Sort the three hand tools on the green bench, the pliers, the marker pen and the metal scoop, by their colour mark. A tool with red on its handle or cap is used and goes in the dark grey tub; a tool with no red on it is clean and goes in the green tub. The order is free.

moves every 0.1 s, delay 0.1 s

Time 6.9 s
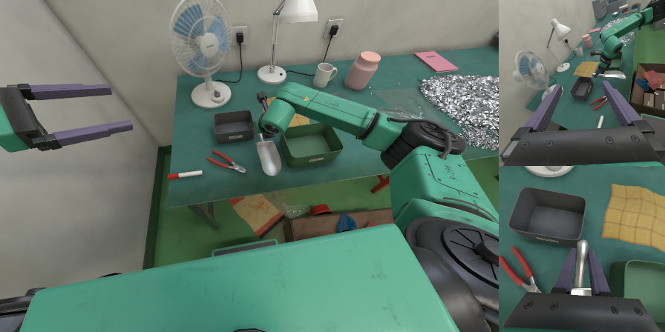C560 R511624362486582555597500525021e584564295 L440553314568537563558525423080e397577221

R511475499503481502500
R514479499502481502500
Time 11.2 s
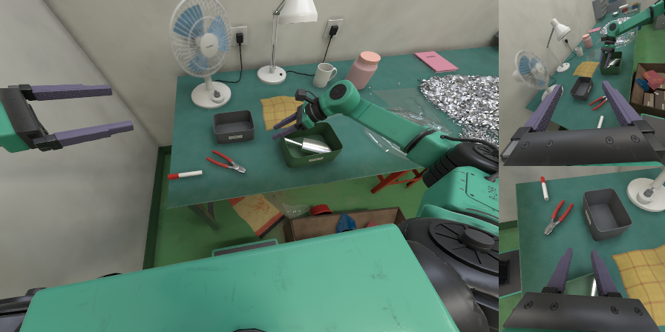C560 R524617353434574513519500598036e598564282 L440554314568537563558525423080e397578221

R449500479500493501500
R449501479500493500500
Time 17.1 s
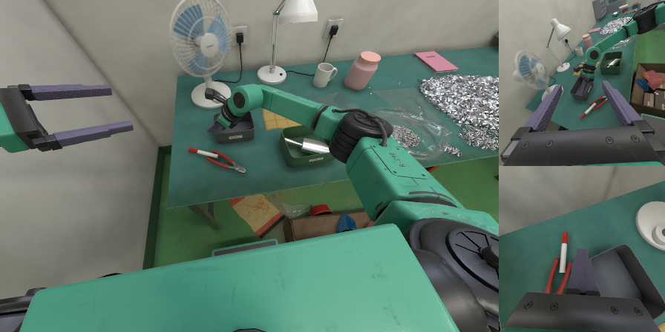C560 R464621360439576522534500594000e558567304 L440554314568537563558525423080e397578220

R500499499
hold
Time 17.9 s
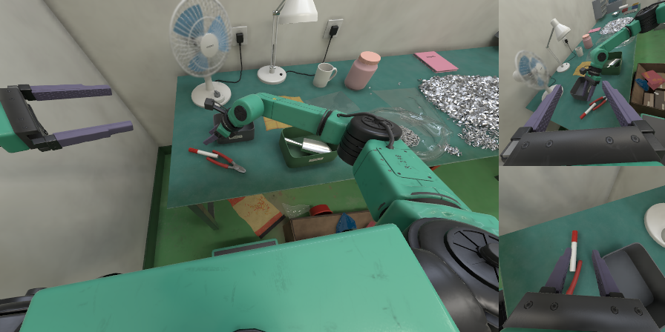C560 R462623350436574521531500595043e563568304 L440554314568537563558525423080e397578221

R489520494
R494512499
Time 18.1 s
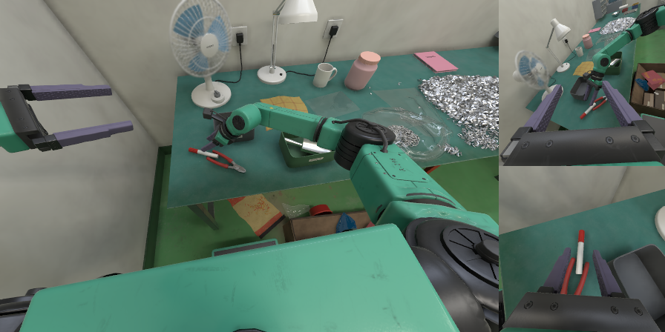C560 R459628348435573519528500596043e562571303 L440554314568537563558525423080e397578221

hold
R502500499501500500500
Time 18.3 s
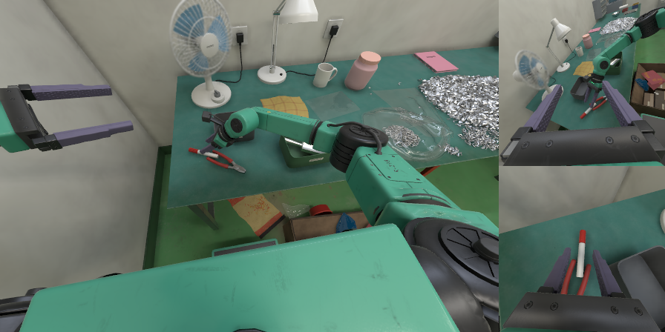C560 R458630347435573519528501596043e560573302 L440554314568537563558525423080e397578220

hold
hold
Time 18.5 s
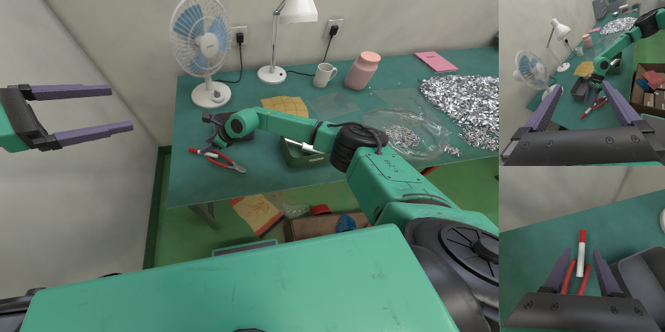C560 R458630347435573519528500596043e560573302 L440554314568537563558525423080e397578221

R497507501
R492516502
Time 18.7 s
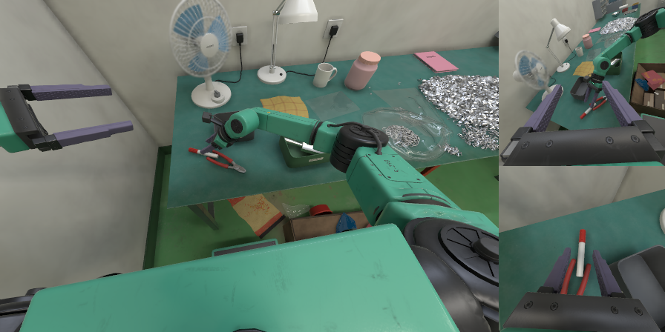C560 R458631348435573519528500596043e560573302 L440554314568537563558525423080e397578221

R490520502
R491519502
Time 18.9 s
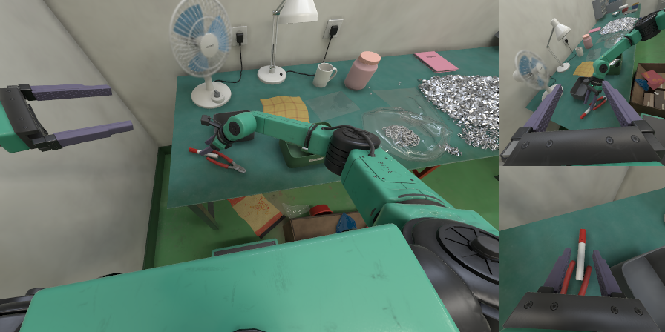C560 R456635348435573519528500596043e557574302 L440554314568537563558525423080e397578221

R492516502
R493514502
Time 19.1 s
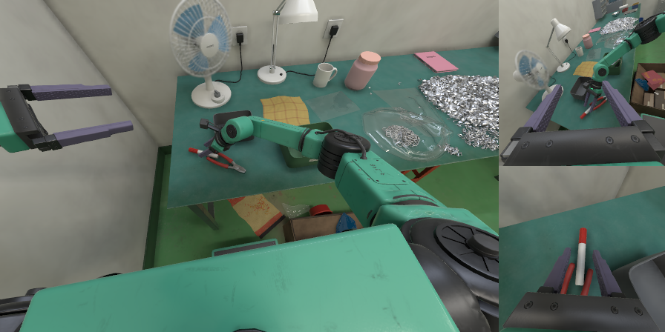C560 R454639349435573519528500596043e554577301 L440554314568537563558525423080e397578221

R495510502
R497508500
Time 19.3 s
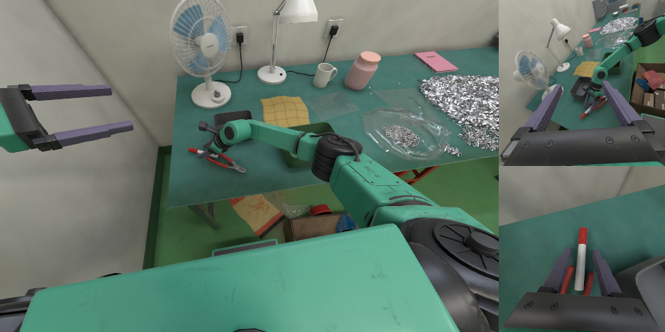C560 R453642349435573519528500596043e550579300 L440554314568537563558525423080e397578221

hold
hold
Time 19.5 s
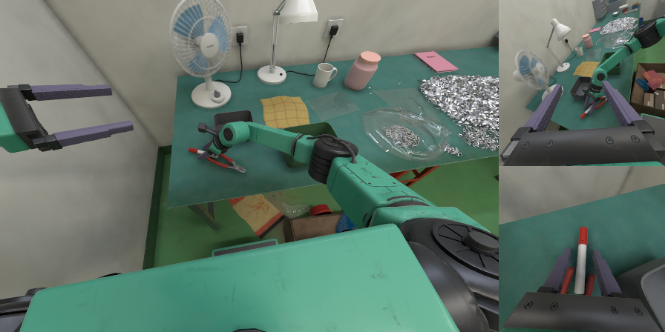C560 R452644349435573519528500596043e549580299 L440554314568537563558525423080e397578221

R501499500
hold
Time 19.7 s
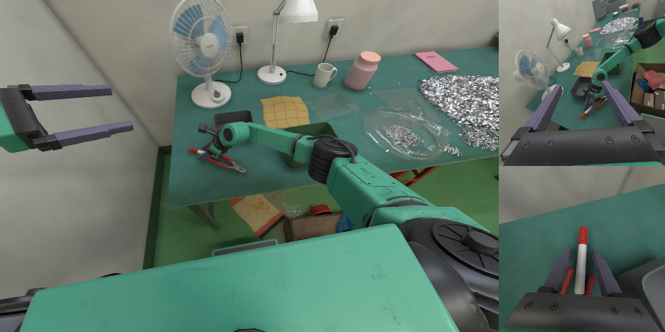C560 R452644350435573519528500596043e549580299 L440554314568537563558525423080e397578221

hold
R501499499500500501460
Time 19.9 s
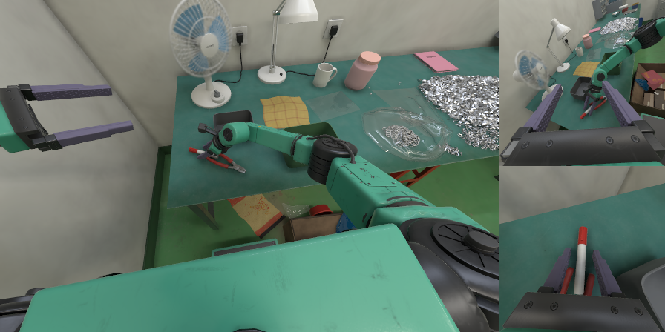C560 R452644350435573519528500596043e548580299 L440554314568537563558525423080e397578221

R501499499500500501460
R501499499500500500460
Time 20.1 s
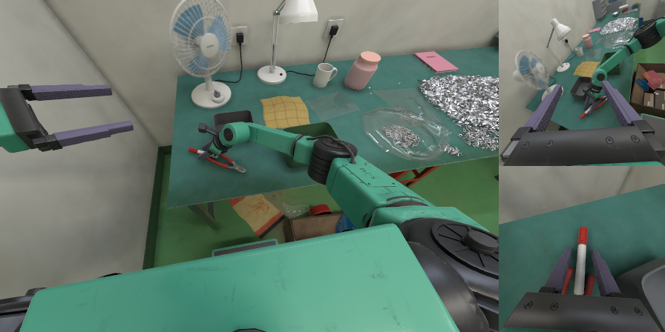C560 R452644350434573519528500596041e548580299 L440554314568537563558525423080e397578221

hold
hold
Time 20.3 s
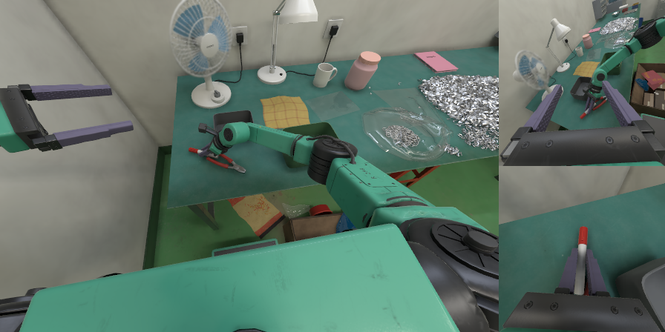C560 R451644350434573519528500596016e548580299 L440554314568537563558525423080e397578221

hold
R501486499
R502472500
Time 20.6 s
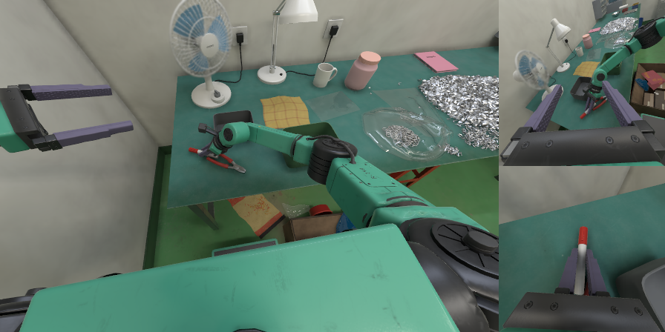C560 R451644350434573519528500596015e548580299 L440554314568537563558525423080e397578221

R506459504500502499500
R511453510499504499500
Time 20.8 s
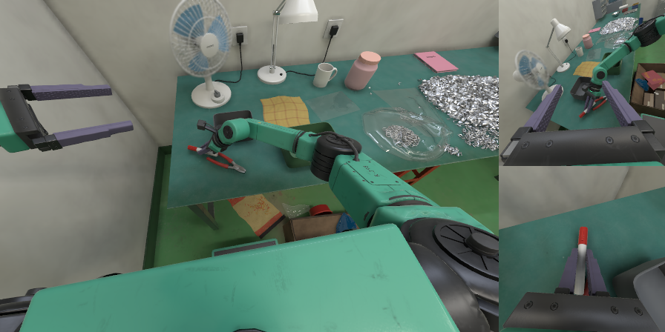C560 R452639350434573520529500596015e550577301 L440554314568537563558525423080e397578221

R519455520499506499500
R527463529499508498500
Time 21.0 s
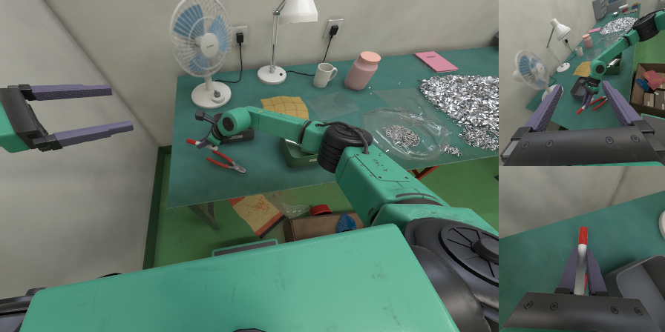C560 R454629352436573522531500595015e554572303 L440554314568536563558525423080e397578221

R533474537499509498500
R537485541499510498500
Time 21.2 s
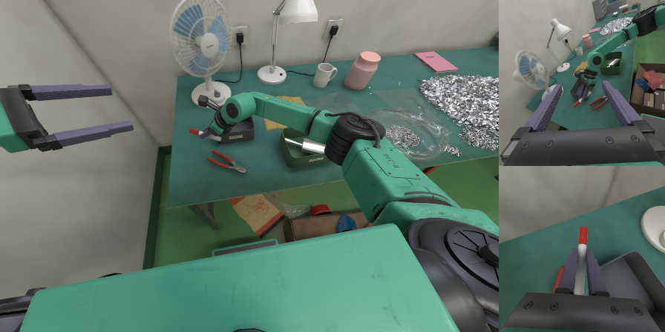C560 R459621358438574525537500593015e557567305 L440554314568536563558525423080e397578221

R537493540499509498500
R534498537499508498500
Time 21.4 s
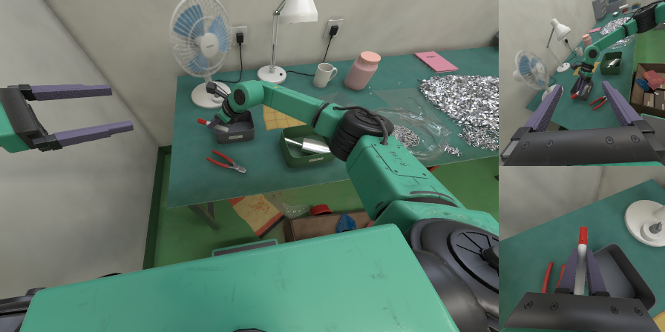C560 R465618365440575527541500591015e558565305 L440554314568537563558525423080e397578221

R525505527500506498500
R516510516500505499500
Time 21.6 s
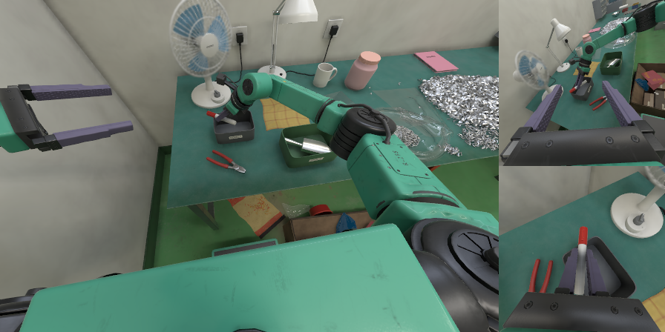C560 R474617375444577530548501588015e558565305 L440554314568537563558525423080e397578220

R508508507
hold
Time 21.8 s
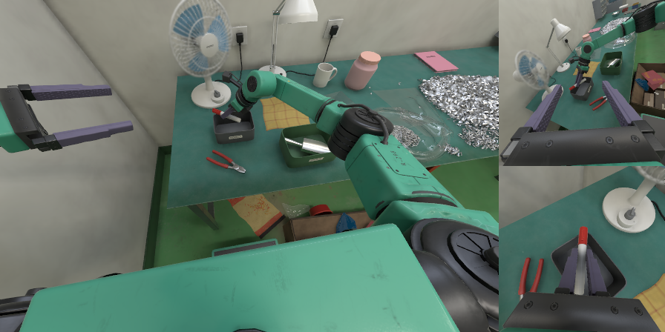C560 R477619379445577532551501586015e557565305 L440554314568537563558525423080e397578220

hold
hold
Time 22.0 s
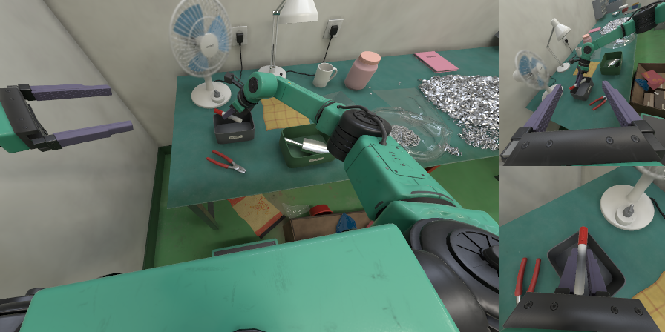C560 R478620380446577533552501585015e557566305 L440554314568537563558525423080e397578220

hold
R501511498499501498500
R501524497498503496500
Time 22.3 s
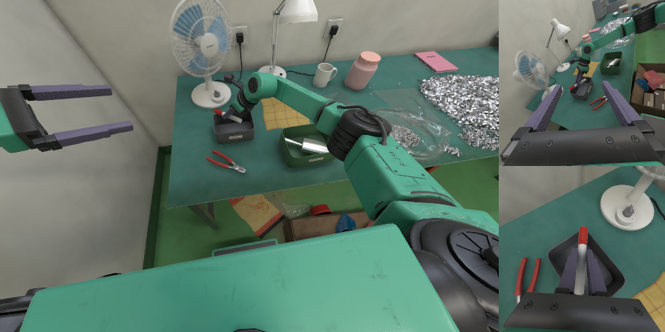C560 R478620380446577533552500585015e557566305 L440554314568537563558525423080e397578220

R501531497498503496500
R501531499
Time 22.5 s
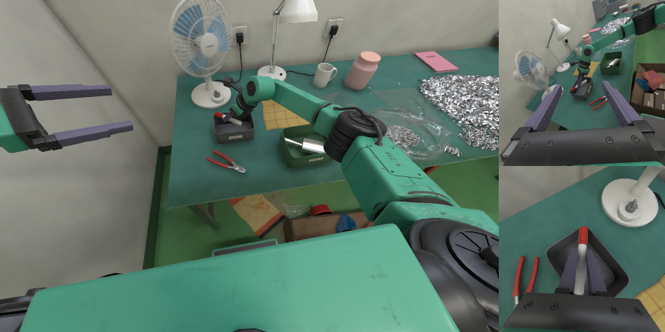C560 R478625379449579532554500584015e554567305 L440554314568537563558525423080e397578220

R502529499
R502524499
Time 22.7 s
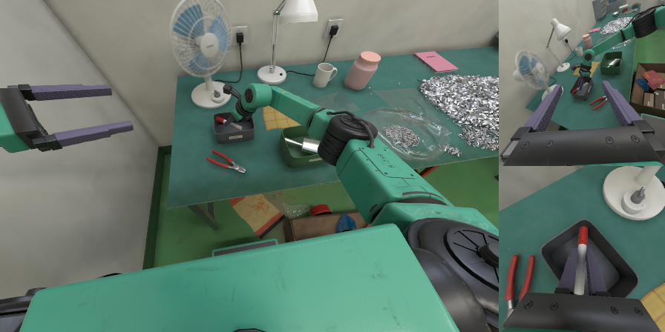C560 R478632379450581532554500584015e552569304 L440554314568537563558525423080e397578220

R501517499
R501511499
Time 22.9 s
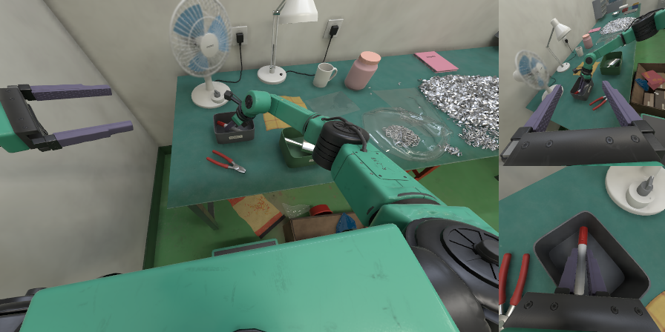C560 R478638379450581532555500584015e549572303 L440554314568537563558525423080e397578220

R501506498
hold
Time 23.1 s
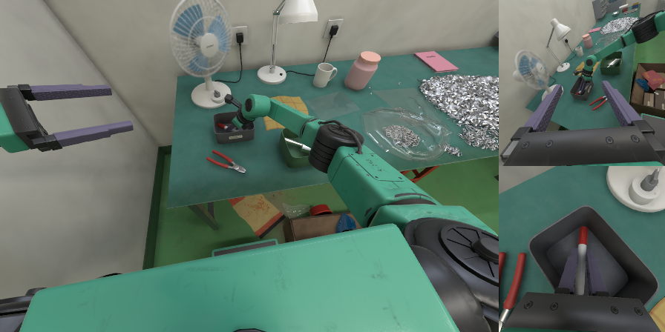C560 R478641379450581532555500584015e548573303 L440554314568537563558525423080e397578220

hold
hold
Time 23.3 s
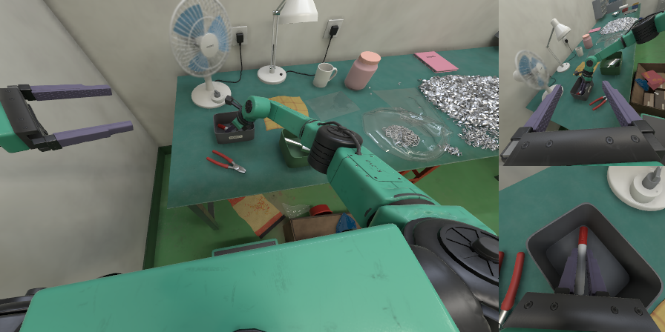C560 R478642379450581532555500584015e548574302 L440554314568537563558525423080e397578220

R501499499500500500515
hold
hold
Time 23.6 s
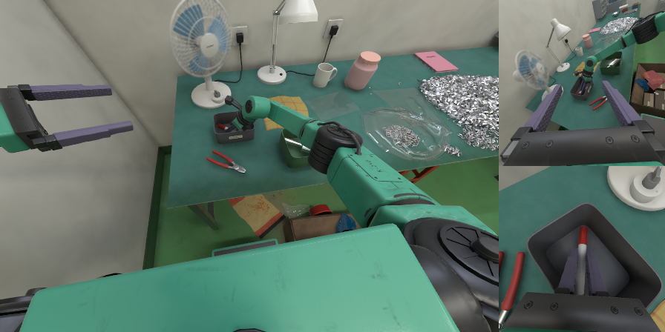C560 R478642379450581532555500584025e548574302 L440554314568537563558525423080e397578221

hold
hold
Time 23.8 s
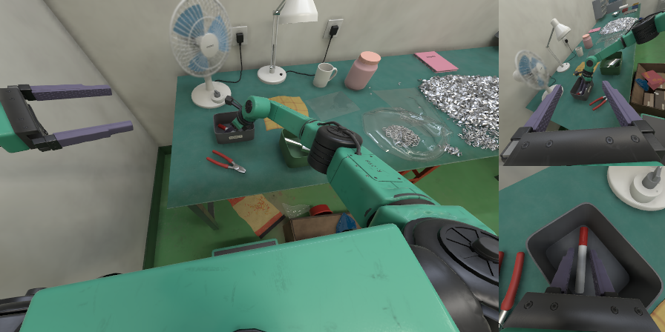C560 R478642379450581532555500584030e548574302 L440554314568537563558525423080e397578220

hold
hold
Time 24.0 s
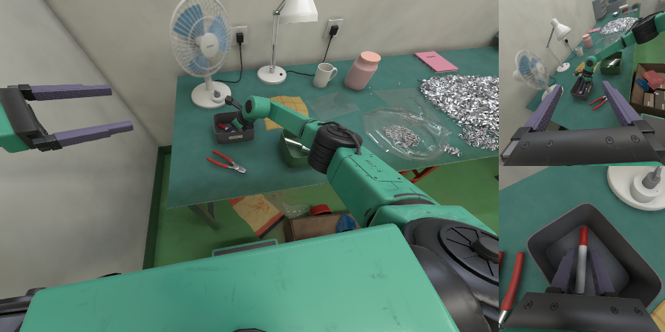C560 R478642379450581532555500584030e548574302 L440554314568537563558525423080e397578220

R501487499
R501474498
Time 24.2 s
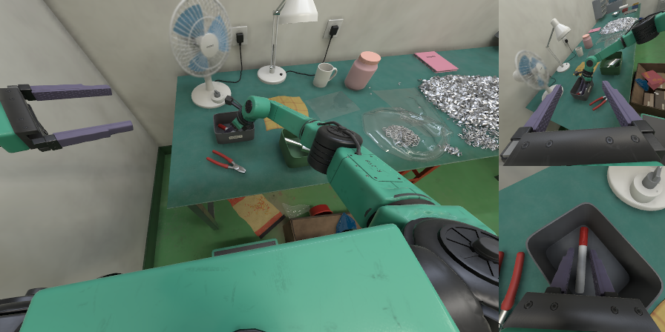C560 R478642379450581532555500584030e548574302 L440554314568537563558525423080e397578220

R502463493
R501457486
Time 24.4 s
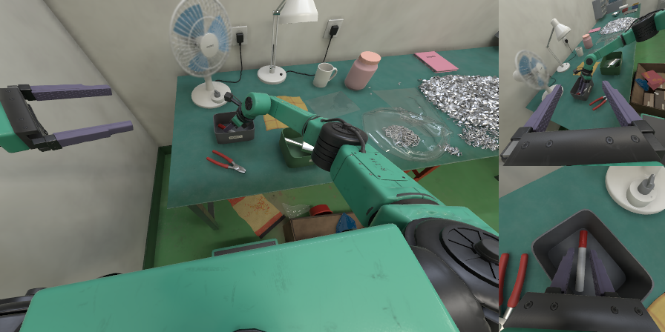C560 R478638379450580533555500584030e551571303 L440554314568537563558525423080e397578220

R502461473
R502469462499498499525
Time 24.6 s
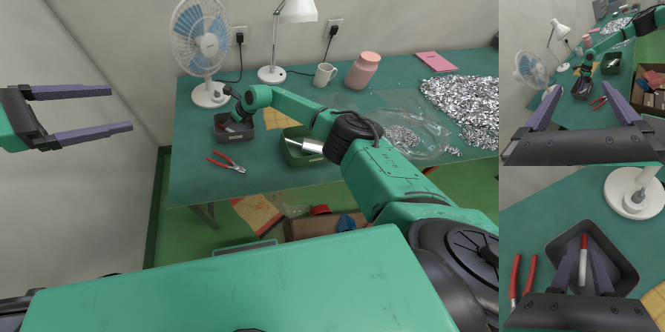C560 R478628376450580533555500584030e556567305 L440554314568537563558525423080e397578220

R502480453
R501489449499497499540
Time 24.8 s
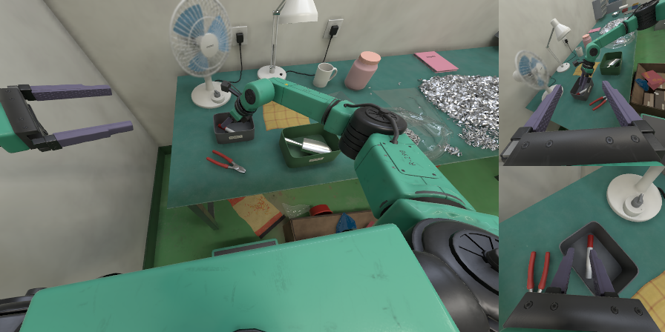C560 R478621369451581533554499584040e564563305 L440554314568536563558525423080e397578220

R500498448
R499505449498497499500
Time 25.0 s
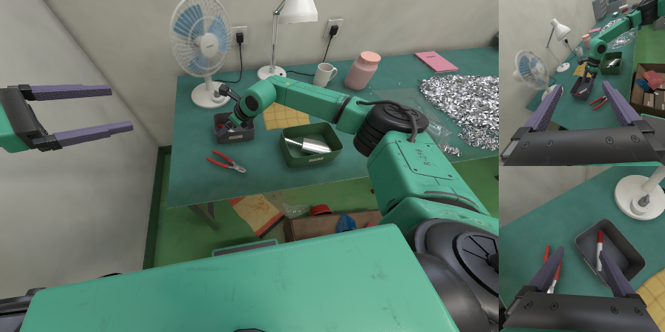C560 R478618359451581532553499585079e570560303 L440554314568536563558525423080e397578221

R496513457e507500497
R493521467498498500500e498504500
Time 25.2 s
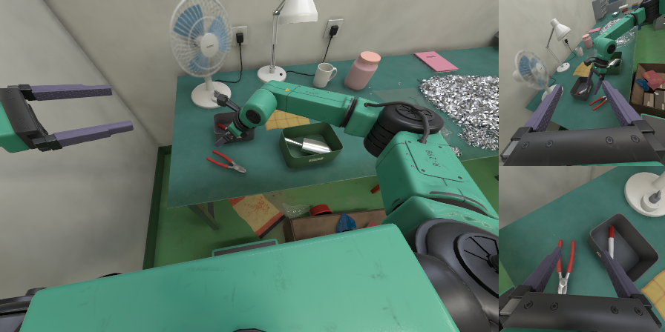C560 R478619348450581531552499586080e574560302 L440554314568537563558525423080e397578221

R492523482499498500500
R493521494
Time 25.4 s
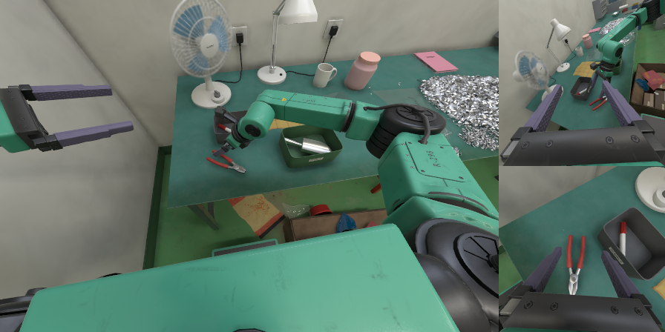C560 R477624341450582529551500586080e574560302 L440554314568537563558525423080e397578221

R496512499
R499504500
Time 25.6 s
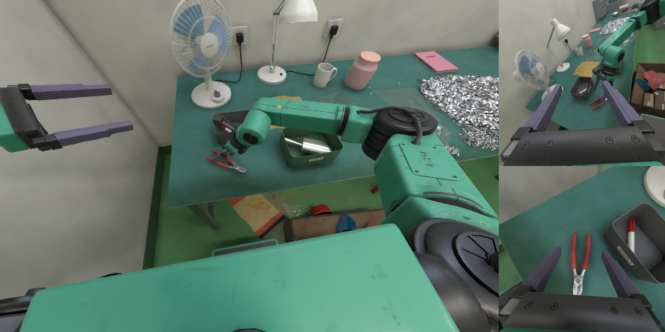C560 R475628340450582529550500587080e572562302 L440554314568537563558525423080e397577221

hold
hold
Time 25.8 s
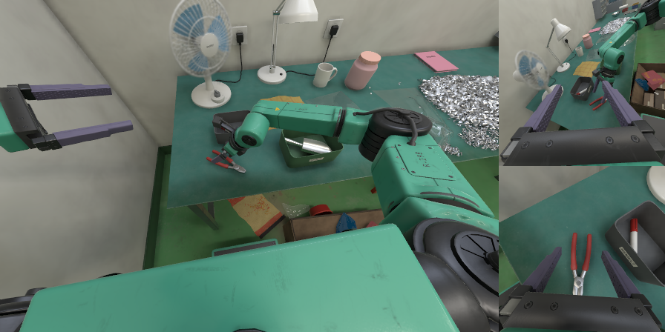C560 R474629340450582528550500587080e571563302 L440554314568537563558525423080e397577221

R498508501
R494517503
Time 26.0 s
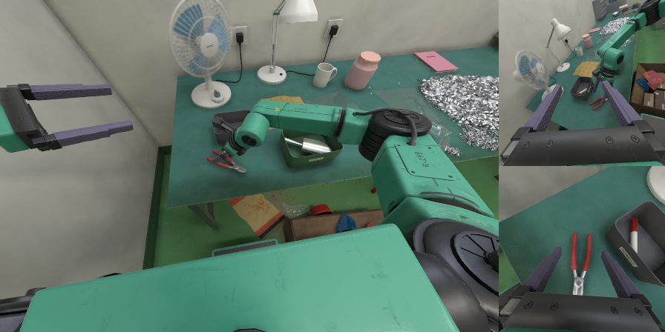C560 R474629340450582528550500587080e571563302 L440554314568537563558525423080e397577221

R493522504
R493520504
